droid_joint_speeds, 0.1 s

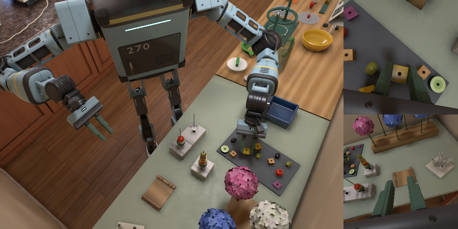R joints 52 77 -36 138 -120 47 28, 449 -242 291, 67 46 -58, 57 -82 0, 24. L joints 58 50 -56 97 54 -55 -169, 550 261 59, 46 -26 -85, -50 -86 0, 27. Torso joints 476. Base. Camera 941 -108 972, -59 11 -80, 28 96 -7

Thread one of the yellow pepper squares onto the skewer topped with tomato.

[0.00, 0.01, 0.00, 0.00, 0.00, -0.01, 0.00, 0.78, 0.10, -0.21, 0.01, 0.60, -0.66, -0.77, 1.23, 0.78, 0.000, 0.000, 0.000, 0.00]
